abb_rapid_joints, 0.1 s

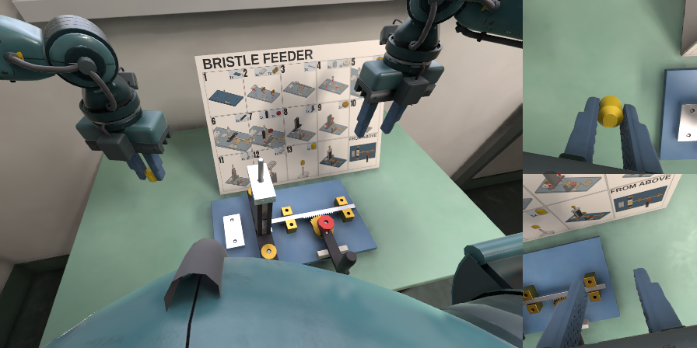R joints 115 66 -105 114 -77 94 47, 398 -298 981, 0 0 -100, 0 -100 0, 45. L joints 118 34 -116 111 -71 74 53, 411 125 939, 0 0 -100, -28 -96 0, 21. Torso joints 332. Base. Head -12 50. Camera 105 -16 1255, 63 -13 -77, -21 -98 0
T_ROB_R: MoveAbsJ [115.5,66.2,-104.6,114.3,-77.2,93.9,47.5], vmax, fine, tool0;
T_ROB_R: g_MoveTo 45.2;
T_ROB_L: MoveAbsJ [118.3,34.2,-116.2,111.4,-71.3,73.7,53.1], vmax, fine, tool0;
T_ROB_L: g_MoveTo 21.0;
Set_torso [331.9];
Set_base [0.0,0.0,0.0];
Set_head [-12.1,49.9];

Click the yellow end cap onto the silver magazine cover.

T_ROB_R: MoveAbsJ [115.5,66.3,-104.6,114.3,-77.2,93.8,47.4], vmax, fine, tool0;
T_ROB_L: MoveAbsJ [121.4,28.6,-112.5,112.4,-66.6,74.8,62.7], vmax, fine, tool0;
T_ROB_L: g_MoveTo 0.0;
Set_base [-0.3,0.0,0.0];
